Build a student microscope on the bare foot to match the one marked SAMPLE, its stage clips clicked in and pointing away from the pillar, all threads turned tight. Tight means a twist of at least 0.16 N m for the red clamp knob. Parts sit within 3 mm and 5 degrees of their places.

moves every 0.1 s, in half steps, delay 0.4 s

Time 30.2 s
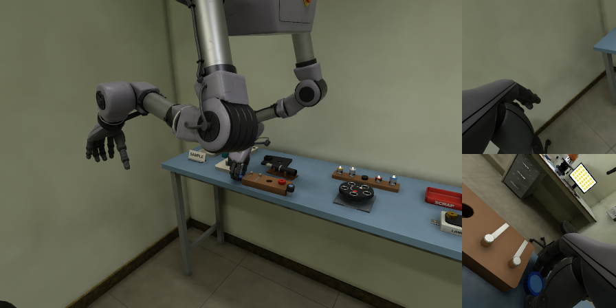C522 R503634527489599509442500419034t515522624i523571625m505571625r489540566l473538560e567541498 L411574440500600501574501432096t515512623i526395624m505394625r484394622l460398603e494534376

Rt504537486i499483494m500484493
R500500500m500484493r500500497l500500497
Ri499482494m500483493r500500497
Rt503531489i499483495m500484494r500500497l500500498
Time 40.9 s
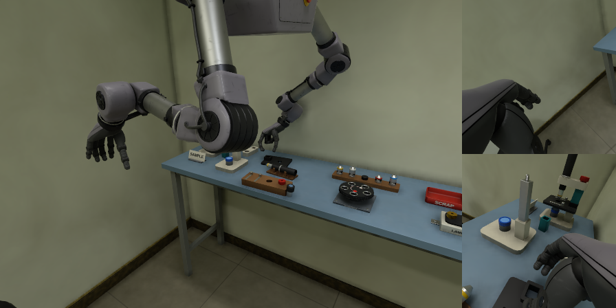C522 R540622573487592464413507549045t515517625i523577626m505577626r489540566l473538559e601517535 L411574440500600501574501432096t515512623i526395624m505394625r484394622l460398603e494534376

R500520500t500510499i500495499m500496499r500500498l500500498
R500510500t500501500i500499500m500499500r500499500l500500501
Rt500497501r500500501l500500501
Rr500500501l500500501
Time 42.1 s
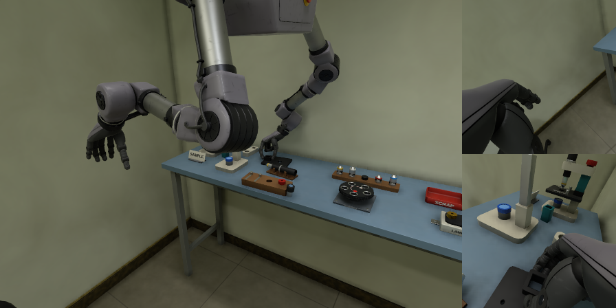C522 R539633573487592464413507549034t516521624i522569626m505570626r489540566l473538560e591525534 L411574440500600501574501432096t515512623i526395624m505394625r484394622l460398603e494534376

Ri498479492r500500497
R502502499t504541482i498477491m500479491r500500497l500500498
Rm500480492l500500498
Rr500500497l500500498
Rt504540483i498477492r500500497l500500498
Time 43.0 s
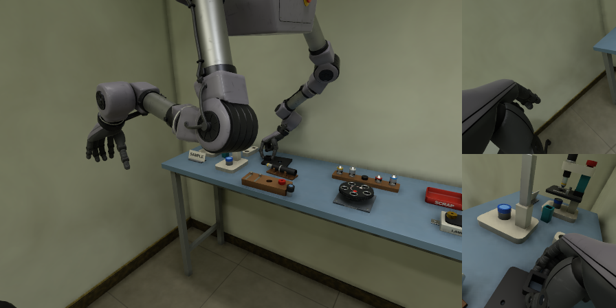C522 R540633573487592464413507549028t515524624i522567625m505567624r489540561l473538555e591525534 L411574440500600501574501432096t515512623i526395624m505394625r484394622l460398603e494534376

R457428525499538498500t504527491i499484495m500487495r500501499
R450426525498540501500t504529490m500486495r500502499l500501499
R454436525500536500500l500501499
R461446520500532500500
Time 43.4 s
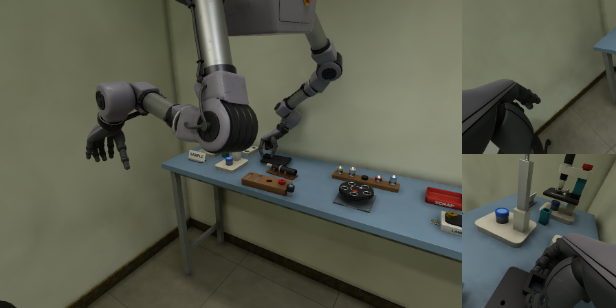C522 R538629573486592465415507553028t514524624i522567626m505568625r488541557l473539553e595523533 L411574440500600501574501432096t515512623i526395624m505394625r484394622l460398603e494534376

R469460515501526502500t505530490i499483495
R484478508500516500500
R495492503
hold
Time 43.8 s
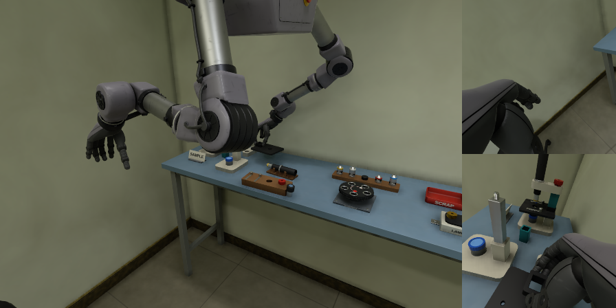C522 R529614579477592469433508574028t514524624i522566625m505568625r488543556l472540551e601519529 L411574440500600501574501432096t515512623i526395624m505394625r484394622l460398603e494534376

hold
B500501499
Rt504529491i499484495m500487496 B502507493
B505519481
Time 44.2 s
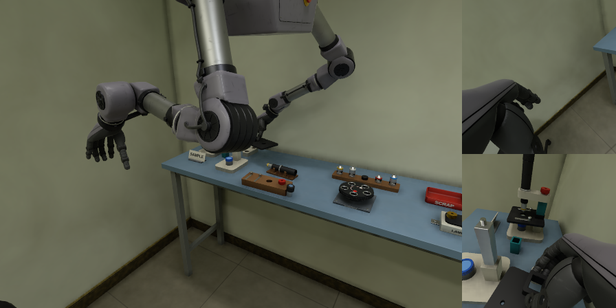C522 R524609581474593473443508582028t515523624i522566626m505567625r488543556l472540550e601520526 L411574440500600501574501432096t515512623i526395624m505394625r484394622l460398603e494534376

B508533467
B511545455
Rt505528491i499485495m500488495 B514553447
B516557443
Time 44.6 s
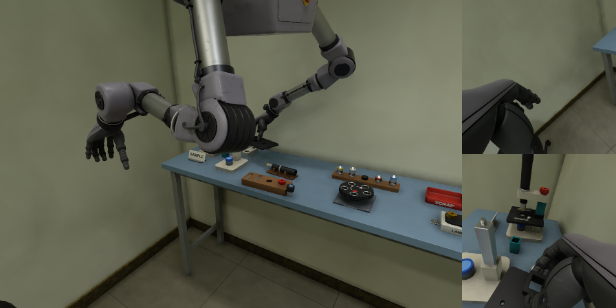C522 R525609580473593473444507582028t515523624i522566626m505567625r488543556l472540550e601520525 L410574440500600501573501431096t515512623i526395624m505394625r484394622l460398603e493534375

B516559441
Rt504531489i499484494m500487495 B515556444
Rt504533488i499483494 B513549450
B511539460
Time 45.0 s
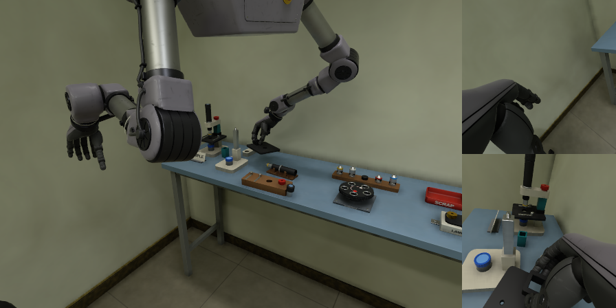C522 R526609565470592477456507589028t516523624i522566626m505567625r488543556l472540550e595520503 L393574443501600501562500422096t515512623i526395624m505394625r484394622l460398603e469534368

Rt504534487i499482494m500486495 B508528471
B504515485
hold
hold
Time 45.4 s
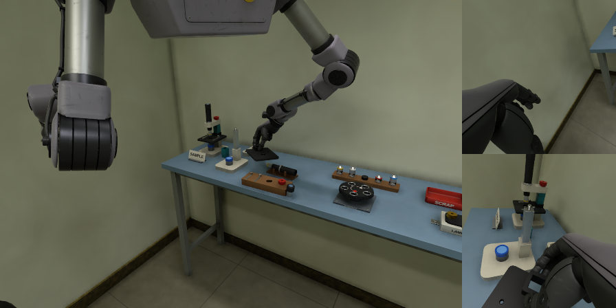C522 R525609548466592483471507595028t516523624i522566625m505567625r488543556l472540550e582520474 L373574449501600501549500413096t515512623i526395624m505394625r484394622l460398603e435534363

hold
Rt504533488
Rt504531489i499483494m500487495
hold
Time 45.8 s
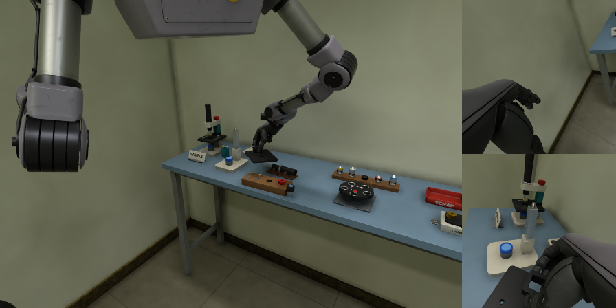C522 R524609544466593484475507597028t516523624i522566625m505567625r488543556l472540550e577520465 L369574451501600501545501411096t515512623i526395624m505394625r484394622l460398603e423534362

Rt504530490i499484495
Rm500488495
Rt504529490
hold
R498482503498508499500
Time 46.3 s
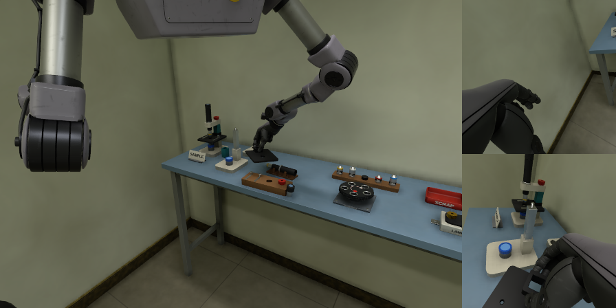C522 R524609544466593484475507597028t516523624i522566625m505567625r488543556l472540550e577520465 L369574451501600501545501411096t515512623i526395624m505394625r484394622l460398603e424534362

R491456506498524499500
R480436517497536500500
R465428534499546502500
R452424551500552500500
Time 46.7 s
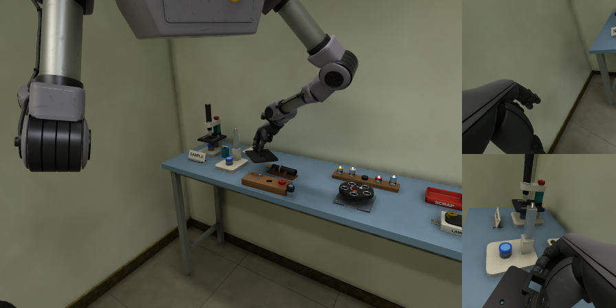C522 R524609544466593484476508597028t516523624i522566625m505567625r488543556l472540550e577520465 L369574451501600501545501411096t515512623i526395624m505394625r484394622l460398603e424534362

R447428558500552500500
R445430561500552500500
R445434561499552502500
R447446558499550502500
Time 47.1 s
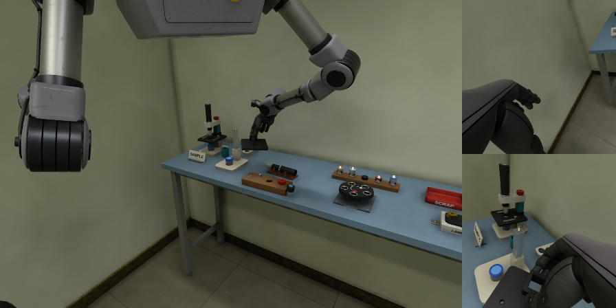C522 R519595550462592494504508600028t516523624i522566625m505567625r488543556l472540550e577520462 L369574451501600501545501411096t515512623i526395624m505394625r484394622l460398603e424534362

R451464553500544500500
R464496538498532499500
R480528520497518500500
R492534507
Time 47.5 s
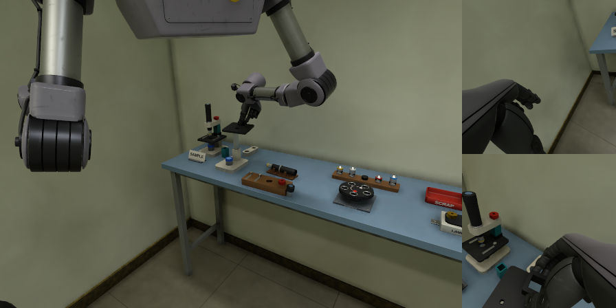C522 R506579565463592511546508588028t516523624i522566625m505567625r488543556l472540550e555535466 L369574451501600501545501411096t515512623i526395624m505394625r484394622l460398603e424534362

R497518500
hold
hold
hold
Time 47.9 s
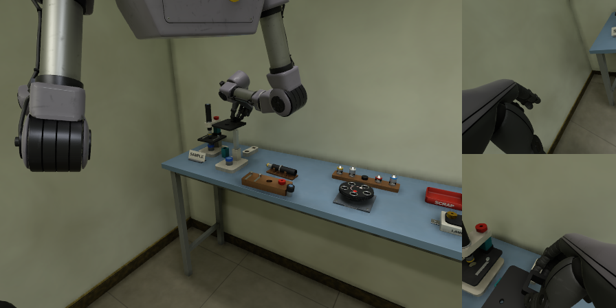C522 R501582570465592516560509580028t516523624i522566625m505567625r488543556l472540550e541540469 L369574451501600501545501411096t515512623i526395624m505394625r484394622l460398603e424534362

hold
R500510503498498496500
R502524504495496494500
R500530503495496496500
R502526501498498499500
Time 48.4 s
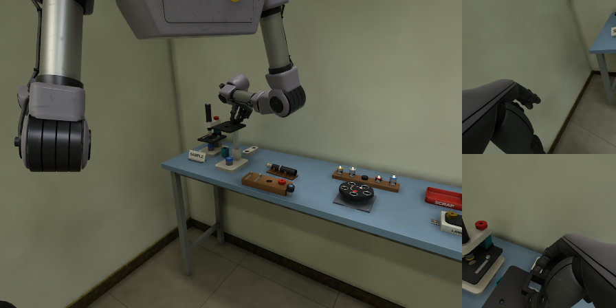C522 R501583570465592516559508580028t516523624i522566625m505567625r488543556l472540550e540541469 L369574451501600501545501411096t515512623i526395624m505394625r484394622l460398603e424534362

R500524500
R500520500
R500510500t503532488i499483494m500488496
Rt504533488m500487496
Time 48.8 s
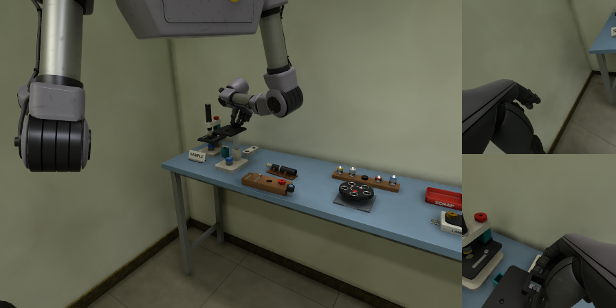C522 R501589571468594513558508581028t516523624i522566625m505567625r488543556l472540550e538541470 L369574451501600501545501411096t515512623i526395624m505394625r484394622l460398603e424534362

hold
hold
R502518501
R500536500t504531489m500488495
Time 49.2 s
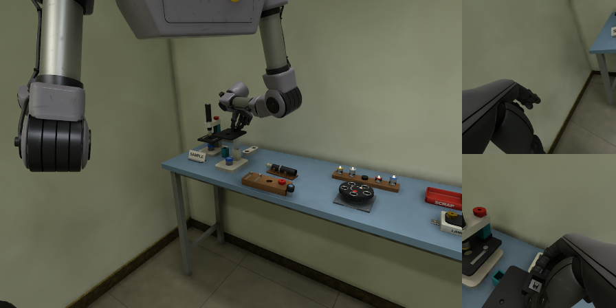C522 R501592571468594513558508581028t516523624i522566625m505567625r488543556l472540550e537541470 L369574451501600501545501411096t515512623i526395624m505394625r484394622l460398603e424534362

R500550500
R502556501t503530490i499484495m500489496
R500560500t503531489m500488496
R500552500t504533488i499483495
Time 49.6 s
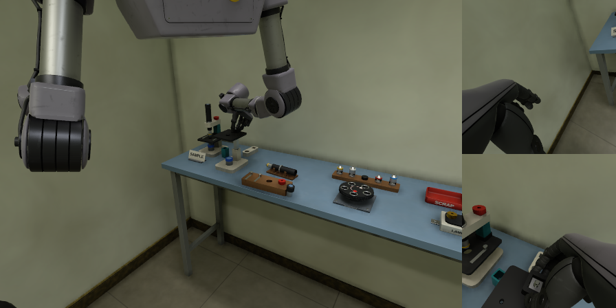C522 R501595570468594513558508581028t516523624i522566625m505567625r488543556l472540550e537541469 L369574451501600501545501411096t515512623i526395624m505394625r484394622l460398603e424534362

R500538500
R500524500t504531489i499483495
R502514501
R500510503t503529490i499484495m500489496
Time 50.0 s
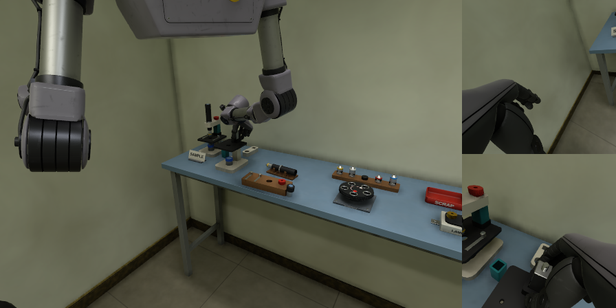C522 R501607570468594513558508581028t516523624i522566625m505567625r488543556l472540550e534542470 L369574451501600501545501411096t515512623i526395624m505394625r484394622l460398603e424534362

hold
Rt503528491i499485495m500490497
Rt504530490m500489497
Rt504531489m500489496
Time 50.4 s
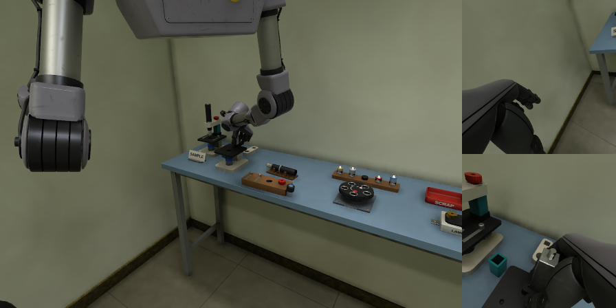C522 R501613571468594513558508581028t516523624i522566626m505567625r488543556l472540550e532542471 L369574451501600501545501411096t515512623i526395624m505394625r484394622l460398603e424534362

R500502500500500500500t503524493i499488496m500492497
Rt501508498i500496499m500497499
Rt500499500i500501500m500501500
hold
Ri500501500m500501500
Rt500500499i500501500m500501500
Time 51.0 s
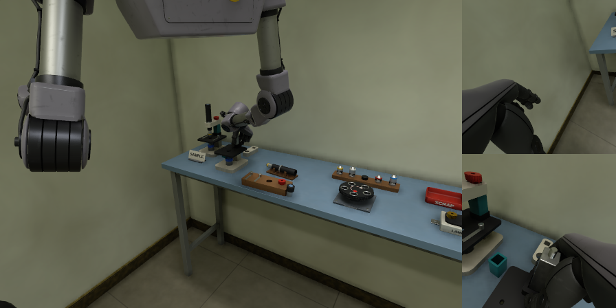C522 R501613571469594514558507581029t516523624i522566625m505567625r488543556l472540550e531542471 L369574451501600501545501411096t515512623i526395624m505394625r484394622l460398603e424534362

Rt500498500i500503500m500503500
Rt500495500i501507500m500507500r500499503l500499502
Ri501507500m500508500r500499505l500499504
Rt500498500m500504500r500499505l500499504
R500494500500498500500t499504500i500496500m500498500r500498508l501498507
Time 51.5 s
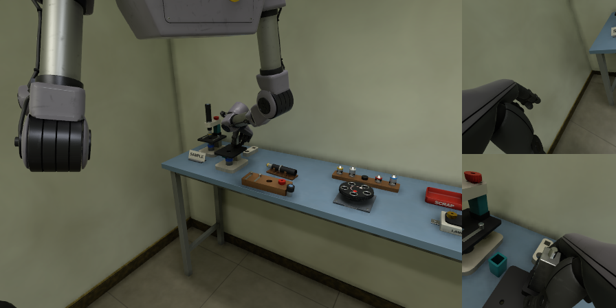C522 R501613571468594514558508581034t516520624i522568626m505569625r488543556l472540550e531542471 L369574451501600501545501411096t515512623i526395624m505394625r484394622l460398603e424534362

R502466501498484496500t499507500i499494500m500492500
R500432503498470493500m500490500
R499404504499458492500t500505500i499495500m500495500
R500392500497450490500t500504500m500496500
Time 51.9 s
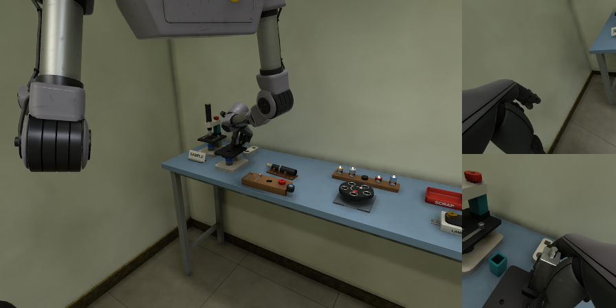C522 R501613571468594513557508582043t515517624i523575626m505575625r488541562l473539555e532542471 L369574451501600501545501411096t515512623i526395624m505394625r484394622l460398603e424534362

R502404491498446489500t500504500
R506422479500444487500t501500500i500498500m500499500
R510462460501446488500t501506499i500496499m500497499r500500499
R515498444501446488500t500501500i500499500m500500501r500499500
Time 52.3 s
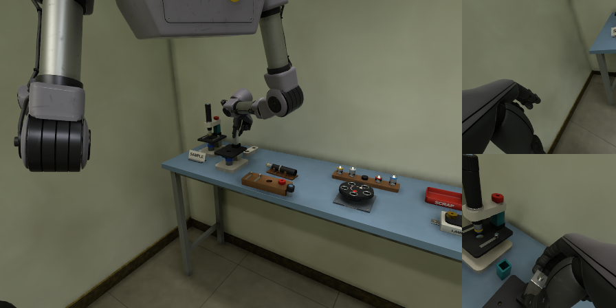C522 R501594571472596503532506595028t515524624i522567626m505567625r489540566l473537559e542540472 L369574451501600501545501411096t515512623i526395624m505394625r484394622l460398603e424533362

R519528427503446490500t500503500i500499500m500499500r500499500
R522548420504446491500t499500500i500502500m500501500r500500501
R524560414506446492500
R526562412506446492500m500501500
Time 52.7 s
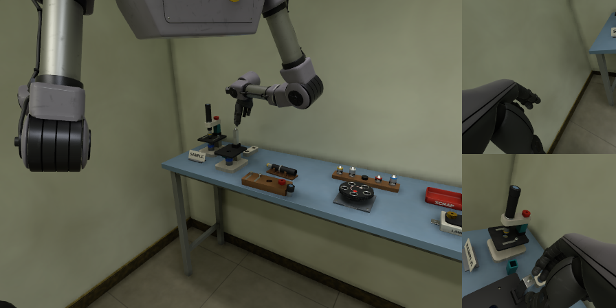C522 R504585562482598494491504599021t516528624i522564625m505565625r489540566l473537559e558534470 L369574451501600501545501411096t515512623i526395624m505394625r484394622l460398603e424534362

R526562412508446493500
R524560414509446492500
R524558418508452493500
R521556428508456496500
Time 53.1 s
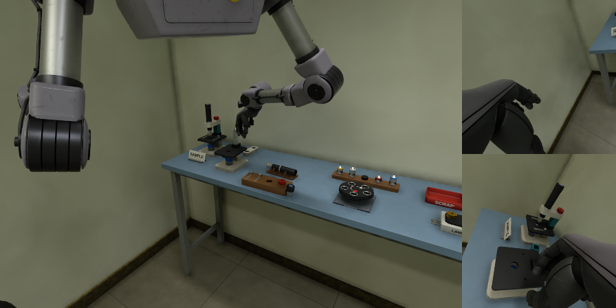C522 R508595546491599493456502590022t515528624i522566625m505565625r489540566l473537559e565529462 L369574451501600501545501411096t515512623i526395624m505394625r484394622l460398603e424534362

R518554446507466498500
R511546466504478498500
R504526485
R500508497
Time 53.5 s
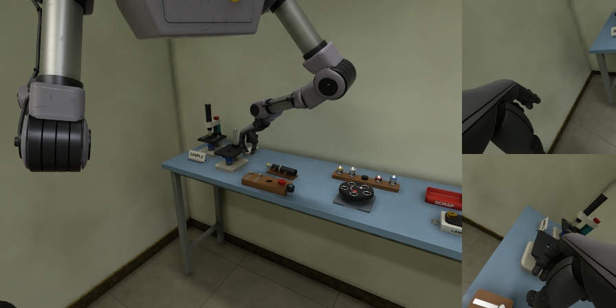C522 R514608528498600498426500567023t515528624i522566625m505566625r489540567l473537559e570525451 L369574451501600501545501411096t515512623i526395624m505394625r484394622l460398603e424534362

R500500500
hold
R502502501
R502520501498498499500
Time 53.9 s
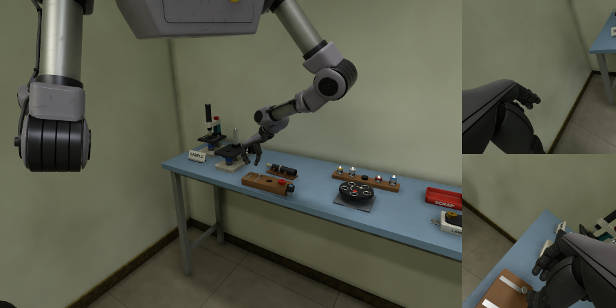C522 R516616521500600501417499556023t515528624i522566625m505566625r489540567l473537559e569524448 L369574451501600501545501411096t515512623i526395624m505394625r484394622l460398603e424534362

R500536500
R500542497
R501536498t500501500i500499500m500499500
R500530500t501502500r500500499
R499520502t501513497i500494498m500494498r500500498l500501499
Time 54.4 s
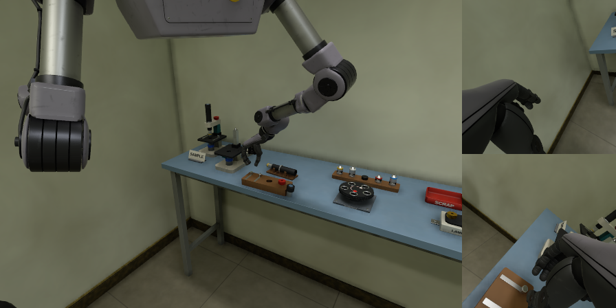C522 R516618521500600500417500556023t515528624i522566625m505566625r489540567l473537559e568525449 L369574451501600501545501411096t515512623i526395624m505394625r484394622l460398603e424534362

R500510500t500502500i500498500m500498500r500500499l500500501
Rt500506498i500496499m500497499l500501500
Rt501513495i499493498m500493497r500501498l500500498
Rt500498502i500500501m500499501r500500501l500500501
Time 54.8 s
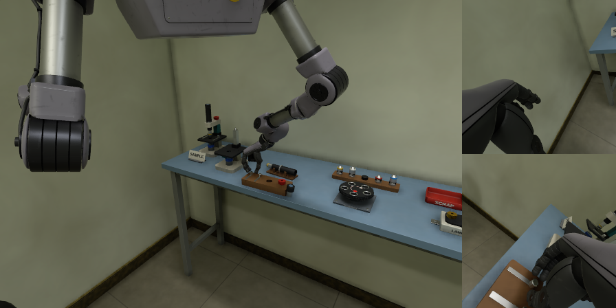C522 R516626521500600500417500556021t515529624i522565625m505565625r489540566l473537559e563529450 L369574451501600501545501411096t515512623i526395624m505394625r484394622l460398603e424534362

Rt500494503m500498502l500500501
Rt500501500i500499500m500499500r500500501l500500501
Rt503524490i499487495m500488494r500500498l500500498
Rt505538480i498479491m500482490r500500497
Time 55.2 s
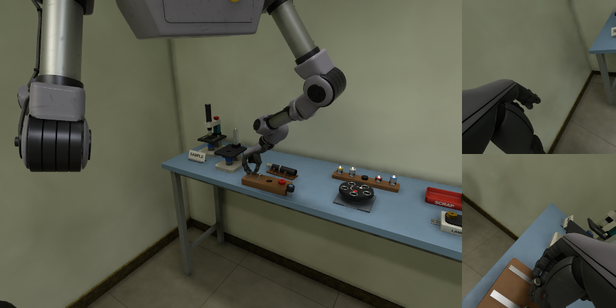C522 R516627521500600500417500556008t515538622i522560624m505560624r489540565l473538559e563529451 L369574451501600501545501411096t515512623i526395624m505394625r484394622l460398603e424534362

Rt500498501i500501500m500501501r500500501l500500501
Rt501511496i499492497m500495498r500501500l500500499
Rt503525487i499483493m500489494r500501498l500500498
Rt504533481i498480491m500485491r500500497
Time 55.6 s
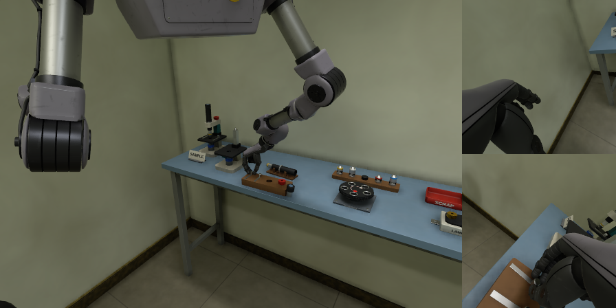C522 R516627521500600500417500556004t515539622i522559624m505557623r489540565l473538559e563529451 L369574451501600501545501411096t515512623i526395624m505394625r484394622l460398603e424534362

Ri498479491m500484492r500500497l500500498
Rr500500497l500500498
Rt505530483i498478491m500485492l500500498
Rr500501497l500500498
